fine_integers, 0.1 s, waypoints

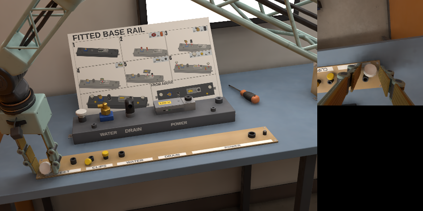R 822 -590 38, -6 -22 -97, 96 -27 0, 52. Base. Camera 604 395 677, -12 -89 -45, -98 17 -6
82160,-58976,3836,23833,18004,-2820,5208,0,0,0

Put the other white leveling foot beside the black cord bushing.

82185,-58970,3884,23814,18001,-2814,2907,34,0,0
